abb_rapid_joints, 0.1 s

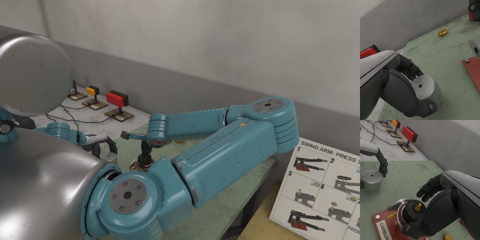R joints 120 45 -117 133 48 -49 100, 457 -75 953, -1 31 -95, 97 23 6, 60, tips 15 9 125, 21 84 125, 4 85 126. L joints 57 41 -64 131 20 -80 78, 484 85 889, 17 -27 -95, -98 4 -18, 52, tips 15 -13 124, 22 -79 126, 4 -79 126. Torso joints 248. Base. Camera -172 -392 1460, 84 26 -47, 30 -95 1
T_ROB_R: MoveAbsJ [120.5,44.5,-116.9,132.5,47.9,-49.2,99.6], vmax, fine, tool0;
T_ROB_R: g_MoveTo 60.1;
T_ROB_R: Set_thumb [14.6,9.4,124.9];
T_ROB_R: Set_index [21.2,84.3,125.3];
T_ROB_R: Set_middle [4.5,84.6,125.5];
T_ROB_L: MoveAbsJ [57.1,40.5,-64.2,130.6,19.9,-79.5,77.9], vmax, fine, tool0;
T_ROB_L: g_MoveTo 51.6;
T_ROB_L: Set_thumb [15.4,-12.7,124.1];
T_ROB_L: Set_index [21.6,-79.4,125.6];
T_ROB_L: Set_middle [3.7,-79.4,125.5];
Set_torso [248.0];
Set_base [0.0,0.0,0.0];

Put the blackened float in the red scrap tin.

T_ROB_R: MoveAbsJ [119.8,44.5,-116.9,132.6,47.0,-49.4,100.0], vmax, fine, tool0;
T_ROB_R: Set_thumb [14.6,9.4,125.0];
T_ROB_R: Set_index [21.2,84.4,126.1];
T_ROB_R: Set_middle [4.5,84.4,125.5];
T_ROB_L: MoveAbsJ [57.2,40.6,-64.1,130.7,19.9,-79.6,77.9], vmax, fine, tool0;
T_ROB_L: g_MoveTo 36.7;
T_ROB_L: Set_thumb [16.7,-30.8,121.3];
T_ROB_L: Set_index [21.0,-67.9,124.3];
T_ROB_L: Set_middle [3.9,-72.7,124.4];
Set_base [0.0,0.1,0.0];
